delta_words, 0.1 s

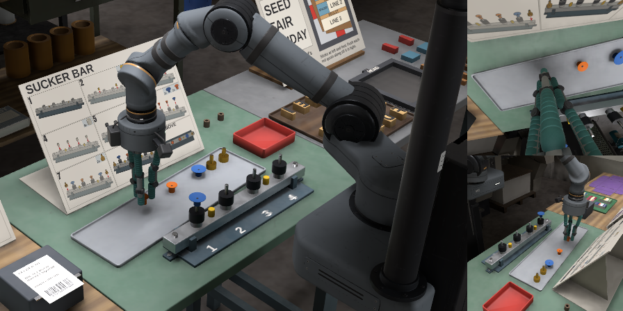R -151 1002 1422, 1 100 0, 16 0 99, 22. Camera 1046, 3 53 85, 100 -5 0

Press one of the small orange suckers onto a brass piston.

R right 9 up 46 near 2 close 1
